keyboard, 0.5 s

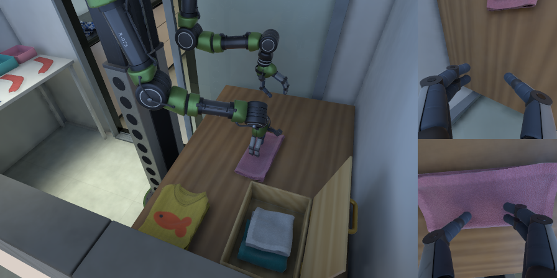R 148 774 741, -1 100 -1, -47 -2 -88, 56, tips 0 -37 145, 12 36 147, -12 36 147. L 260 675 983, 46 85 -26, -74 53 41, 59, tips 0 39 146, 12 -38 147, -12 -37 147. Base. Camera 813, -5 69 72, 100 7 0

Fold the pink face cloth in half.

R> f13 w1
